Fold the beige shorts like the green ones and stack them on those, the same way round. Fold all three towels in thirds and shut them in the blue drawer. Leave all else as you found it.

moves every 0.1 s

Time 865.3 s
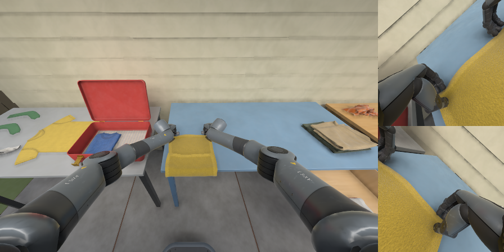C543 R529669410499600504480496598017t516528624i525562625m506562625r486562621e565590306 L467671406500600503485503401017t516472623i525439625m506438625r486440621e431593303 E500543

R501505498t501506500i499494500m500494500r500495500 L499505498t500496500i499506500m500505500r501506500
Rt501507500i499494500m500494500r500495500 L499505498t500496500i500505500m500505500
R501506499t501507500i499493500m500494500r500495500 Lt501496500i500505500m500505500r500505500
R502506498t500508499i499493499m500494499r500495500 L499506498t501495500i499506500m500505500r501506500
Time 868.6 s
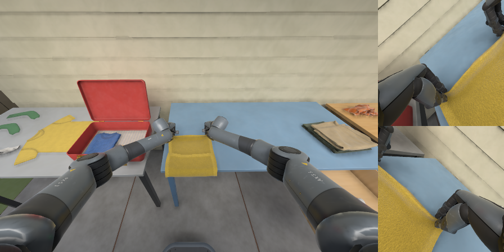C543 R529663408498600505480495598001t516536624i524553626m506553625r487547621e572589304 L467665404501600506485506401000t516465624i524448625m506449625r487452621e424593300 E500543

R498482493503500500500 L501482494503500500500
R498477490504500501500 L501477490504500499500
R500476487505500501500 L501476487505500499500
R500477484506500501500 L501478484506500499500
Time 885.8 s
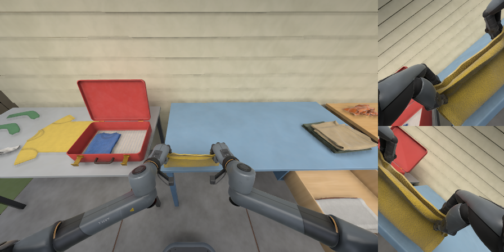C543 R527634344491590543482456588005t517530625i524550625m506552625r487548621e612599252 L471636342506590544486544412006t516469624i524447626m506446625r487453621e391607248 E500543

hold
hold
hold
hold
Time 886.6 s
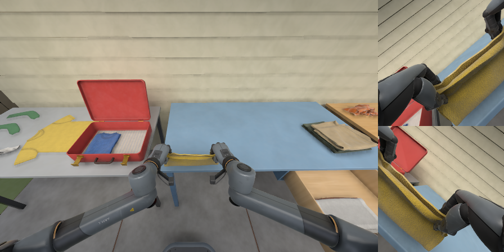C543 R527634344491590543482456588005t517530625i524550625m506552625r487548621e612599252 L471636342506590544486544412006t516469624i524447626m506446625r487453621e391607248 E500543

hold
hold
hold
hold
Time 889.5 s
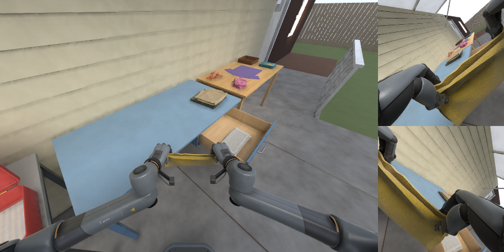C543 R528634344491590542482457588005t513529625i524549624m506553625r487549622e611599256 L471636342506590544486544411006t519469624i524446626m506447625r488454620e390607244 E500543

Rm500488495 B500500414
B500500414
B500500415
Rt508539485m500488494 B500500417
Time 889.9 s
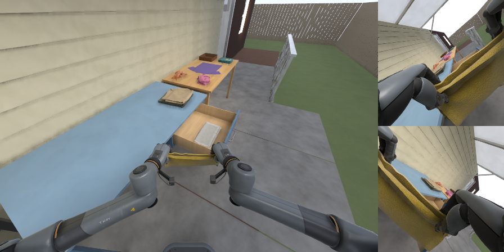C543 R528634344491590542482457588005t512529625i524548624m506552626r487549622e611599256 L471636342506590544486544411005t520469624i524446626m506447625r488455620e390607245 E500543

B500500418
B500500421
Lm500510495 B500500423
Li498521491 B500500428
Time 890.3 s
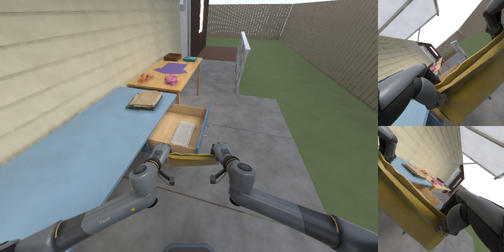C543 R528634344491590542482457588004t510529625i524548624m506552626r487549622e611599255 L471636342506590544486544411005t520469624i524446626m506447625r488455620e390607245 E500543

B500500431
B500500435
B500500440
B500500444
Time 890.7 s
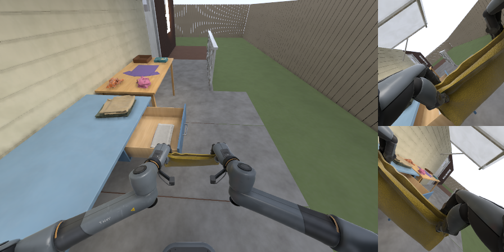C543 R528634344491590542482457588004t510529625i524548624m506552626r487550622e611599255 L471636342506590544486544411005t521469624i524446626m506448625r488455620e390607246 E500543

R500501500 B500500449
Lt500466486 B500500455
L498501500 B500500461
B500500467
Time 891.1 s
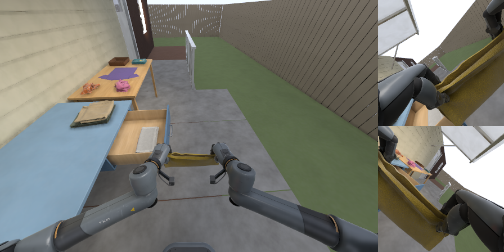C543 R527634343491590542482457588004t509529625i524547624m506552626r487550622e612599254 L471636342506590544486544411005t521468625i524446626m506448625r488455620e391607247 E500543

Lm500510495 B500500473
B500500479
R500500501 B500500485
L498500500 B500500492
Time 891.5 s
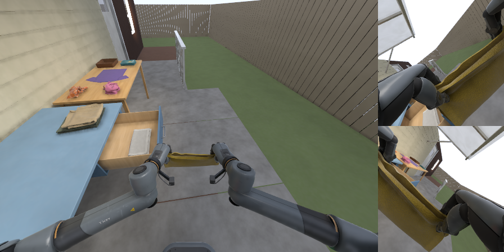C543 R527634344491590542482457588004t509529625i523547624m506552626r487550622e612599253 L471636342506590544486544411005t521468625i524446626m506448625r488455620e391607248 E500543

B501500497
B504500500
B510500501
B516500501
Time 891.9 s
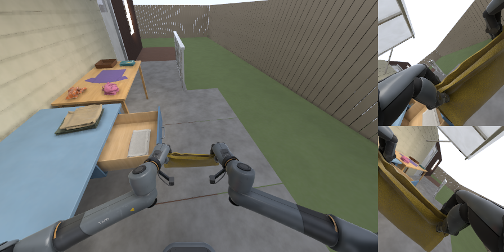C543 R527633344491590543482456588004t509529625i523547624m506552626r487550622e612600253 L471636343506590544486545412005t521468625i524446626m506448625r488455620e391607248 E500543

B522500500
B527500500
B532500500
B538500501
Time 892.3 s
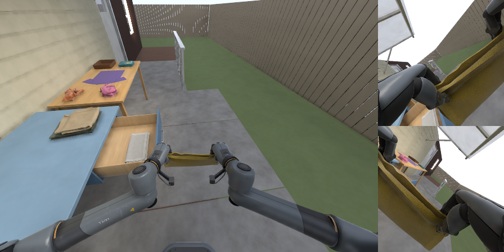C543 R527634344491590543482457588004t509529625i523547624m506552626r487550622e612599251 L471636343506590544486544412005t521468625i524446626m506448625r488455620e391607246 E500543

B543500500
B547500500
B552500500
B556500500
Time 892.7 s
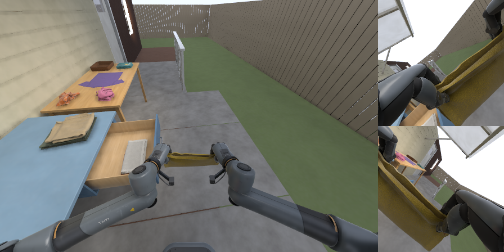C543 R527634344491590542482457588004t509529625i523547624m506552626r487550622e612599250 L471636342506590544486544411005t521468625i524446626m506448625r488455620e391607245 E500543

L499501501 B559500500
B563500500
B566500501
B569500500
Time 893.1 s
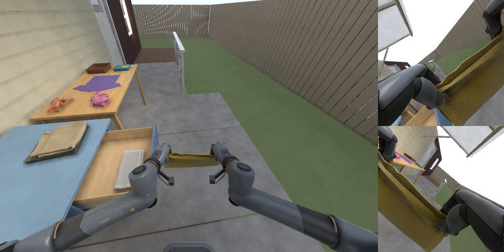C543 R527634344491590542482457588004t509529625i523547624m506552626r487550622e612599249 L471636342506590544486544412005t521468625i524446626m506448625r488455620e391607244 E500543

B570500500
B572500500
R501500500501500500500 B573500500
B574500500
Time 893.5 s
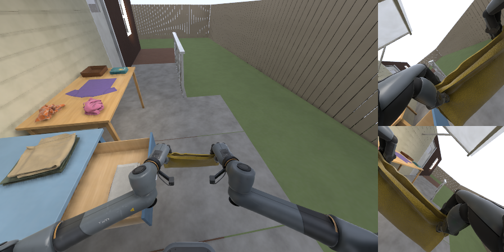C543 R527634344491590543482456588004t509529625i523547624m506552626r487550622e612599249 L471636342506590544486544411005t521468625i524446626m506448625r488455620e391607244 E500543

B573500500
B574500501
B573500500
B572500500
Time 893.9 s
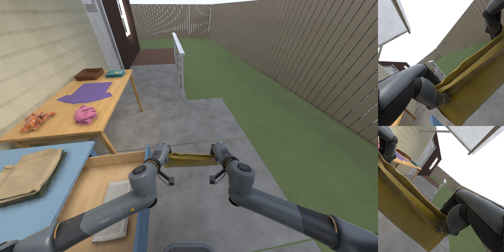C543 R527634344491590543482456588004t509529625i523547624m506552626r487550622e612599248 L471636342506590544486544411005t521468625i524446626m506448625r488455620e391607244 E500543

B570500500
B567500500
B564500500
B562500500
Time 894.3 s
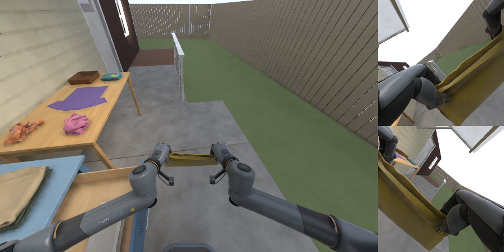C543 R527634344491590543482456588004t509529625i523547624m506552626r487550622e612599249 L471636342506590544486544411005t521468625i524446626m506448625r488455620e391607244 E500543

B558500500
B555500500
B550500500
B546500501
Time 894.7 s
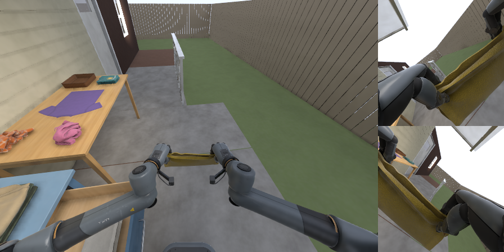C543 R527634343491590543482456588004t509529625i523547624m506552626r487550622e612599249 L471636342506590544486544411005t521468625i524446626m506448625r488455620e391607245 E500543

B541500501
B536500500
B531500500
B526500500
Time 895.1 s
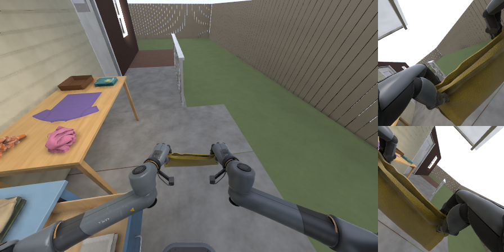C543 R527634343491590543482456588004t509529625i523547624m506552626r487550622e612599250 L471636342506590544486544411005t521468625i524446626m506448625r488455620e391607246 E500543

B520500500
B514500500
B508500500
hold
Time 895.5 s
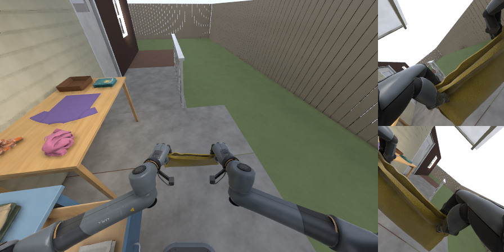C543 R527634343491590543482456588004t509529625i523547624m506552626r487550622e612599252 L471636342506590544486544411005t521468625i524446626m506448625r488455620e391607247 E500543

B500500504
B500500510
B500500517
B500500524
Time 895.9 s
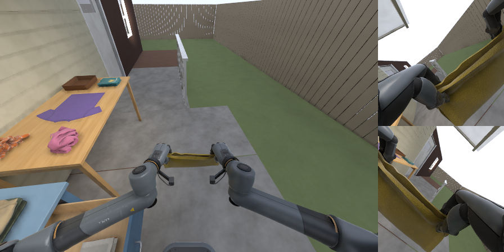C543 R527634344491590543482456588004t509529625i523547624m506552626r487550622e612599251 L471636342506590544486544411005t521468625i524446626m506448625r488455620e391607249 E500543

R500501501 B500500530
L498500500 B500500536
B500500541
B500500546
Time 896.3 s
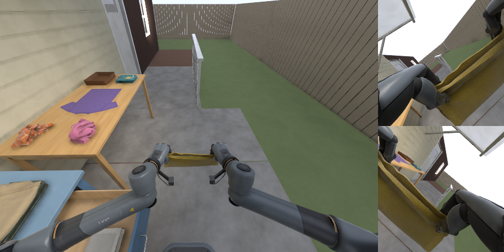C543 R527634344491590543482456588004t510529625i524547624m506552626r487550622e612600250 L471636342506590544486544411005t521469625i524446626m506448625r488455620e391607250 E500543

L499501500500499500500 B500500551
B500500556
R500500501500500500500 B500500561
L498500500 B500500565
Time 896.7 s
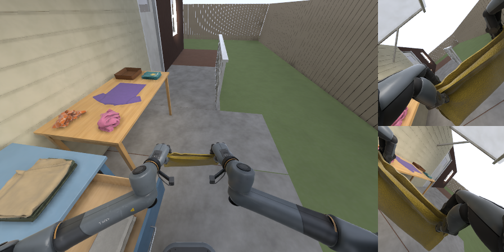C543 R527634344491590543482456588004t510529625i524548624m506552626r487549622e612600250 L471636342506590544486544411005t520469625i524446626m506448625r488455620e392607250 E500543

B500500570
B500500573
B500500576
B500500579
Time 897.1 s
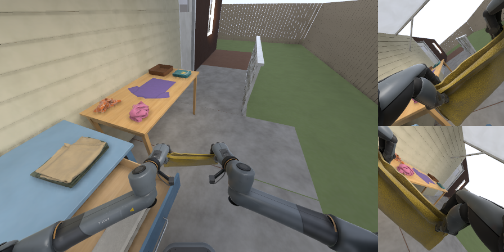C543 R527634344491590543482456588004t511529625i524548624m506553626r487549622e613600249 L471636342506590544486544411005t519469625i524446626m506447625r488455620e392607251 E500543

B500500582
R500500500 B500500584
B500500584
B500500586
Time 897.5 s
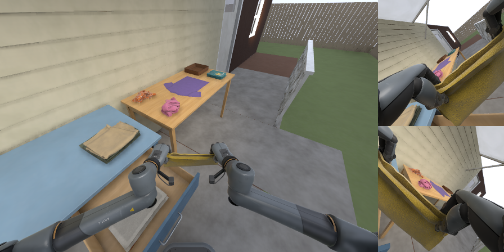C543 R527634344491590543482456588004t512530625i524549624m506553626r487549621e613600249 L471636342506590544486544411006t518469625i524446626m506447625r488454620e392607251 E500543

B500500587
B500500586
B500500585
B500500584
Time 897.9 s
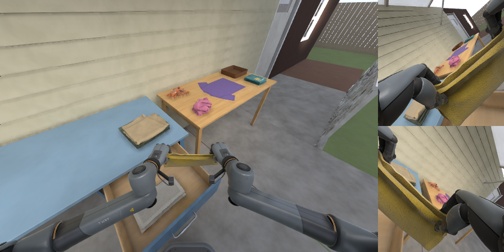C543 R527634344491590543482456588005t514530625i524549624m506553626r487548621e613600249 L471636342506590544486544411006t517469625i524446626m506447625r488454620e392607251 E500543

B500500583
B500500582
B500500579
R501500500 B500500575
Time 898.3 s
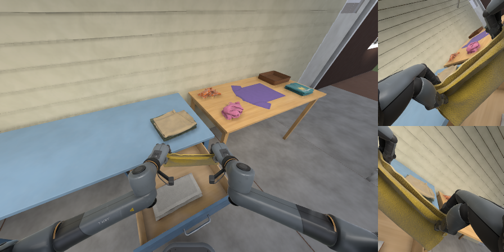C543 R527634344491590543482456588005t515530625i524549625m506553626r487548621e613600249 L471636342506590544486544411006t517469625i524447626m506446626r488454620e392607250 E500543

B500500572
B500500568
B500500565
B500500560
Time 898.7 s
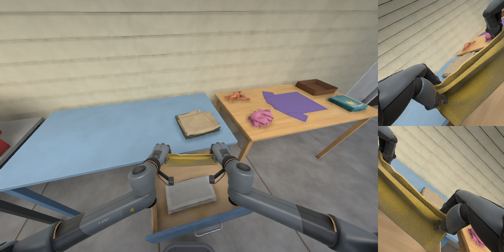C543 R527634344491590543482456588005t515530625i524550625m506553626r487548621e612600250 L470636342506590544486544411006t516469625i524447626m506446626r487454620e391607250 E500543

B500500555
B500500550
R502500500t505538484 L500500500 B500500545
B500500540
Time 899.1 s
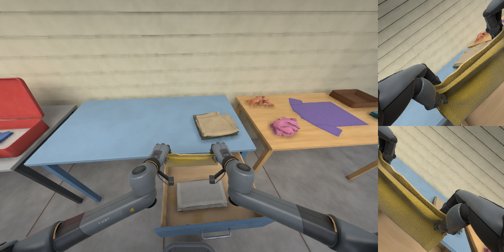C543 R527634344491590543482456588004t516530625i524550625m506553626r487548621e612600251 L471636342506590544486544411006t515469624i524447626m506446626r487453620e391607249 E500543

L500500500 B500500533
B500500527
B500500521
B500500515
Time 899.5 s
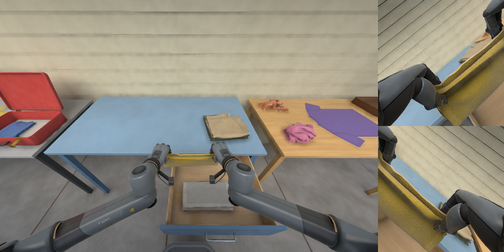C543 R527634344491590543482456588004t516530625i524550625m506553626r487548621e612600252 L471636342506590544486544411006t515469624i524447626m506446626r487453620e391607248 E500543

R502501500 L501500501 B500500509
hold
R502500500
hold
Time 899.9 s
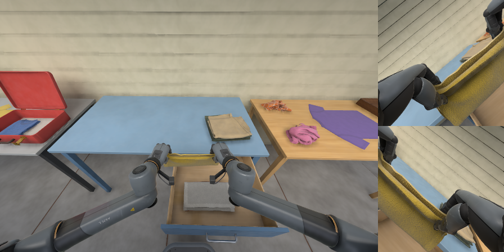C543 R527634344491590543482456588004t516530625i524550625m506553626r487548621e612599252 L471636342506590544486544411006t515469624i524447626m506446626r487453620e391607248 E500543

hold
hold
R506501500499500500500 L506501501499500500500
R513503501499501500500 L514503502499501500500
R521506501498501499500 L521506504498501500500
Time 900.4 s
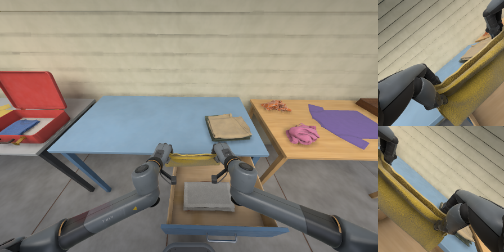C543 R530634344491590542483457589004t516530625i524550625m506553626r487548621e614598251 L474637343506590543486543411006t515469624i524447626m506446626r487453620e393609250 E500543

R526509502498502499500 L527508505497501500500
R528512502497502499500 L529511505497502500500
R527514502497502500500 L527514505497502500500
R525516502496501499500e508486494 L526516504496501500500e520509516
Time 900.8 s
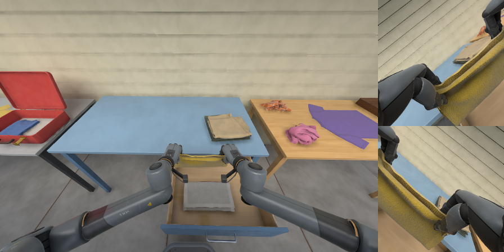C543 R541639345493592538485461591004t516530625i524550625m506553626r487548621e617593247 L485641345507592538483539409006t515469625i524447626m506446626r487453620e402614256 E500543

R524518502496501499500e507487498 L525518503495501501500
R522521502495500499500e505491498 L523521503495500501500
R521523502494500499500e503494499 L521523503495500501500t505465486
R518524502494500499500e501497501 L518524502494500500500
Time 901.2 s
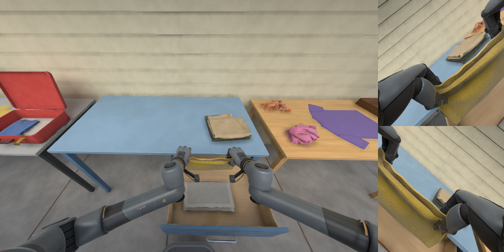C543 R551648345495595531485468594004t516530625i524550625m506552626r487548621e619589246 L495650346505595532482532407006t515469625i524448625m506446626r487453620e410618262 E500543

R513526501494500499500e499501503 L514527501494500500500
R507529501494500499500e496507505 L507529501494500501500
R502530501495500499500e494511507 L502530501494500501500
R500530500495500499500 L501531501495500501500
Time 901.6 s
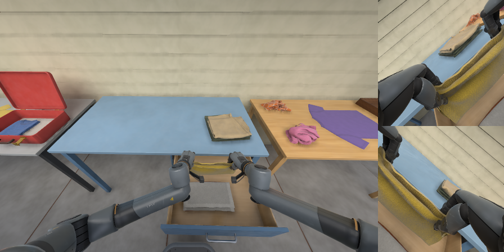C543 R554661346496597523484476596004t516530625i524550625m506552626r487548621e618592248 L499663346504597523482523404006t515470625i524448625m506446625r487453620e416620264 E500543

R500529500495500499500 L500530501496500501500
R500524500496500499500 L500524500496500500500
R500517500 L499517500497500500500
R500508500499500500500 L499509500
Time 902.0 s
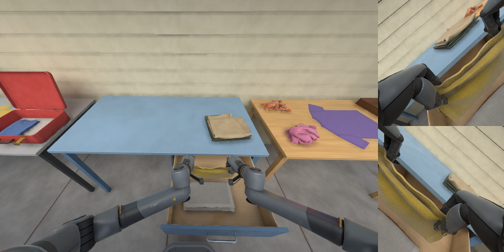C543 R554671346497598518484482597004t516530625i524550625m506552626r487548621e614596250 L499673346503598518482518403006t515470625i524448625m506447625r487454620e418621264 E500543

hold
hold
hold
hold
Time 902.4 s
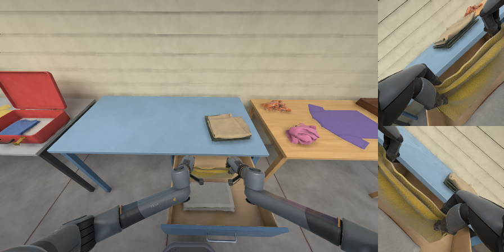C543 R554672346497598518484482597004t516530625i524550625m506552626r487548621e614597250 L499674346503598517482518403006t515470625i524448625m506447625r487454620e419621264 E500543

hold
R500504500499500500500 L500504500499500500500
R500509499498500499500 L500509500498500501500
R500514499498500499500 L500513499498500501500
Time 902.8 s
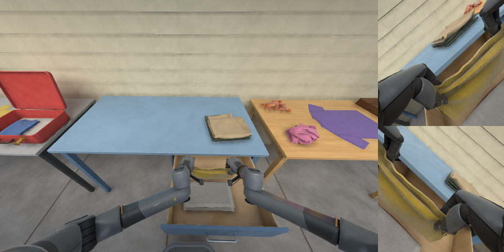C543 R554675346498599516484484597004t516530625i524550625m506552626r487548621e614597250 L499677346503599516482516403006t515470625i524448625m506447625r487454620e419621264 E500543

R500517498497500500500 L500516498497500500500
R499517494496499500500 L500517495496500500500e502500501
R500515491496499499500 L499516491496500501500e501500501
R500513488496500499500 L499514488496500501500
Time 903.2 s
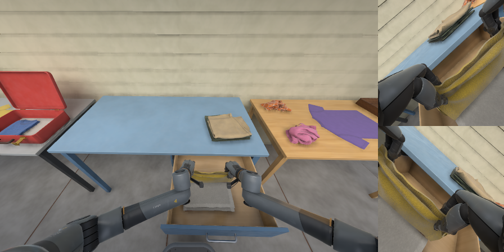C543 R554682343498599511484489598004t516530625i524550625m506552626r487548621e612599251 L499684343502599511482511402006t515470625i524448625m506447625r487454620e421621264 E500543

R500513486496500499500 L499513486496500501500
R500511485496500499500 L500511485496500501500
R500510485496500499500 L500511485496500501500
R500511485496500499500e502498499 L499511485496500501500
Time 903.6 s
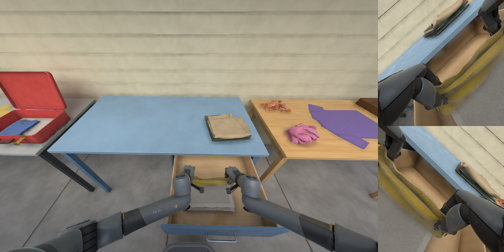C543 R554687336499600505484495599004t515530625i524550625m506552626r487548621e612600249 L499689337501600505482505402006t515470625i524449625m506447625r487454620e421622261 E500543

R499511484496500499500 L499511485496500501500m500511495
R500511485496500500500 L500511485496500501500
R500512484495500500500 L500512485495500501500
R500512485495500499500 L499512485495500501500
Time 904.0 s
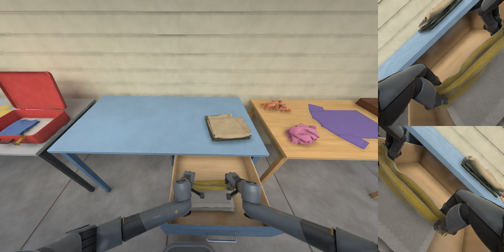C543 R554692329500600499484501599004t515530625i524550625m506552626r487548621e612600248 L499694330500600499482499402006t515470625i524449625m506447625r488454620e421623259 E500543

R499512486496500499500 L499512486495500501500
R500512486495500499500 L499512486495500501500m500511495
R500511486495500499500 L500512486495500501500
R500509489496500499500 L500510489496500501500t505463485
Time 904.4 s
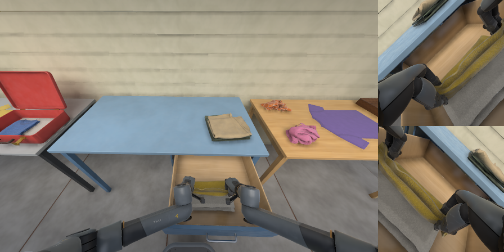C543 R554697323501600492484508598004t515530625i524550625m506552626r487548621e612601247 L499699324498600492482492402006t515471625i524449625m506448625r488454620e422624257 E500543

R500507492496500499500 L499507492497500501500
R500503496 L499503496
L499501499499500500500
R500500500 Le498498504
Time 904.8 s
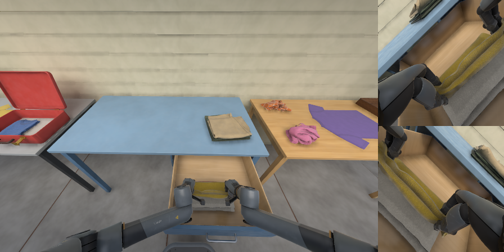C543 R554698322502599490484510598004t515530625i524550625m506552626r487548621e612601248 L499700322498599490482490402006t515471625i524449625m506448625r488454620e422625256 E500543

R500500500
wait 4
L500500500
hold
hold
hold
R500499499501499500500t504528490i499491496m500497497r499507501 L499499499501500500500t504473491i499509496m500503498r499494501
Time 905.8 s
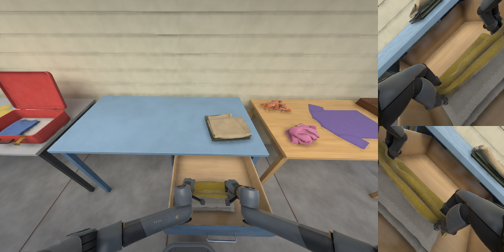C543 R554698322502599490484510598004t515530625i524550625m506552626r487548621e611601248 L499700322498599490482490402006t515471625i524449625m506448625r488454620e422624257 E500543

Rt502502498i501516503m500517501r498524503 Lt502499499i501486502m500483501r498476503
R501499499501500501500t501478499i503531501m500528500r497534502 L499499499t501520499i503469501m500470501r497466502
R501499498t501471499i504537500m500530499r497532499 L500499499t501527499i503468500m500468500r497466500
R500499498500500500500t500472499i502525498r498519497 L500498498t501527498i502476497m500479498
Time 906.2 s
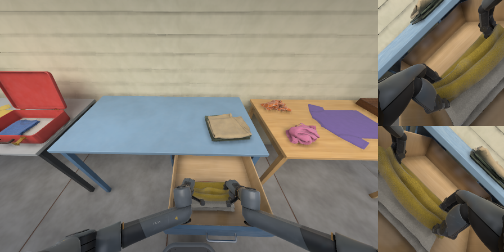C543 R554698321501600491484509598045t517516625i526577627m506577626r485579623e612601246 L499700322498600491482491402046t516484625i526423627m506421626r485422623e421624256 E500543

R499498498499500499500t500488499i501513498m500512499 L500498497t500512499i501487498m500489498r499489499
R499498498i500503498m500505499r500504499 L500498497m500496499
R500498497499500500500 L501498498499501500500t500499500i500498500
R500499497t500501500 L501498498
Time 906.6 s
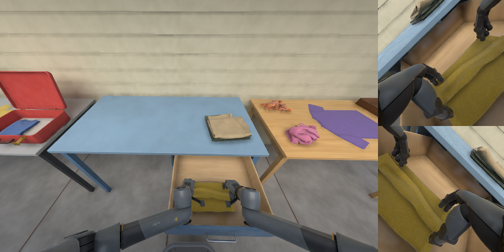C543 R554697320502600490484510598069t516504624i527589624m506589625r484589621e612600246 L499699321498600490481490402069t517497624i527411625m506411624r484412622e421624256 E500543

R500499498499500500500 L500498498499500500500
R500498498 L500499497
R500498498 L500498498499500500500
R500498497499500500500 L500498497499500500500
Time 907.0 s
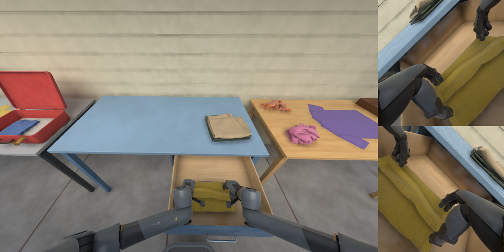C543 R554697319502599489484511598068t517504624i527589624m506589624r484589621e613600246 L499699320498599489481489402068t517495623i527411625m506411624r484411622e421624256 E500543

R500498497 L500498498
R500498498499500500500 L500498498499500500500
R499498498 L500498498
R499498498 L499499498
